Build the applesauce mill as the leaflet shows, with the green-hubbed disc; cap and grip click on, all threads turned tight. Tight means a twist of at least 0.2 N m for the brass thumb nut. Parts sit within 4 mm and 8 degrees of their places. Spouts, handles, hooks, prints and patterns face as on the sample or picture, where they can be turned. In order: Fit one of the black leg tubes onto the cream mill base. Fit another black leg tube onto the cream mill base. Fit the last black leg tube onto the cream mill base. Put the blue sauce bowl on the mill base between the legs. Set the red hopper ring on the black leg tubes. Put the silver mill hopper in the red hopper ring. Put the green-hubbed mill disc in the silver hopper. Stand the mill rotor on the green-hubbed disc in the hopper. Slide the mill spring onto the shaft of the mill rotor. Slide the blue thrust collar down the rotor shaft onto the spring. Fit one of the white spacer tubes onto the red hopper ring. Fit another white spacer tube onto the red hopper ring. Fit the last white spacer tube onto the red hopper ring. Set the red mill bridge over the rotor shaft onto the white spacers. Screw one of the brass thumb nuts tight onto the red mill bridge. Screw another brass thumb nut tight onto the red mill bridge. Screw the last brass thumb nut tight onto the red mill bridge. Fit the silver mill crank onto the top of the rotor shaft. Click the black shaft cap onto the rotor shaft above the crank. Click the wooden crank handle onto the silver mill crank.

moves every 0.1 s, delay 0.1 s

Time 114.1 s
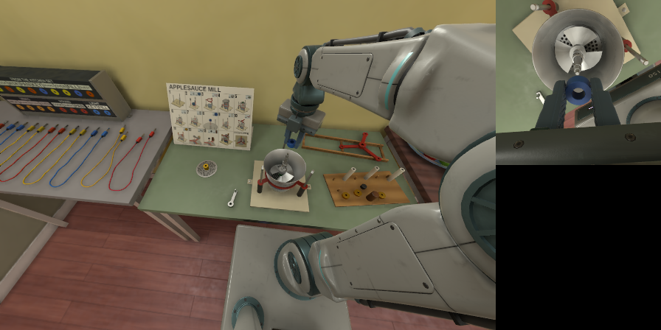C554 R533598344500600500582501442025e542517259

R498517500
R498521500
R499519500
R500514500
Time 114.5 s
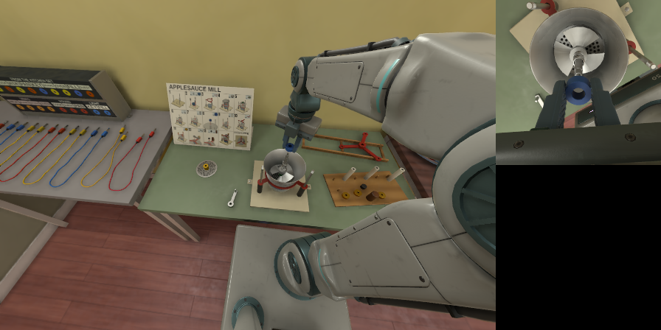C554 R532605344500600500582500442025e542517261

R500512500
R500514500
R500521500
R500526500
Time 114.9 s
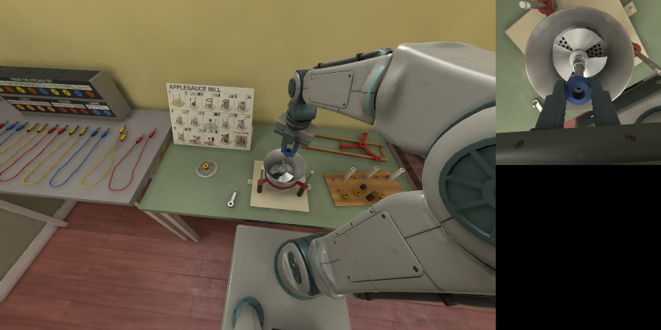C554 R532611344500600500582501442025e541517264

R500526500
R500522500
R500515499
R500509500
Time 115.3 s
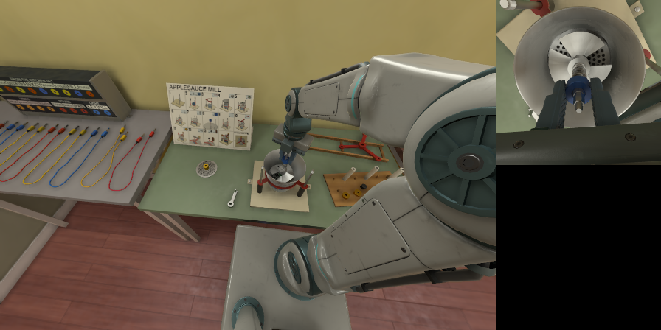C554 R532620344500600500582500442025e540517268

hold
hold
hold
R500500500500501500517
